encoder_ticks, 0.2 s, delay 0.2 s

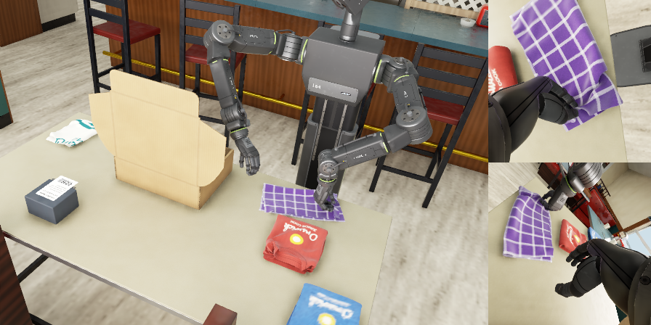R joints 111 45 -147 105 -37 9 113, 499 -175 133, 14 0 -99, 34 94 5, 44, tips 13 11 104, 18 68 106, 3 67 105, -11 68 102, -23 70 92. L joints 84 24 -122 93 84 -64 15, 415 132 40, -39 59 -70, -38 59 71, 0, tips 13 -33 104, 19 -46 106, 3 -45 106, -11 -47 103, -26 -50 93. Torso joints 787. Base. Camera 1671 240 1031, -77 -28 -58, -40 91 9
3308,2559,375,3246,1629,2150,3335,44,13,11,104,18,68,106,3,67,105,-11,68,102,-23,70,92,3006,2322,655,3108,3002,1325,2219,0,13,-33,104,19,-46,106,3,-45,106,-11,-47,103,-26,-50,93,787,0,0,2048

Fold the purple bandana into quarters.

3308,2558,375,3246,1629,2150,3335,44,13,10,105,18,68,106,3,68,105,-11,68,102,-23,70,92,3021,2341,655,3138,3001,1317,2226,45,13,-11,105,18,-68,105,3,-68,105,-10,-68,103,-23,-70,92,787,0,0,2048
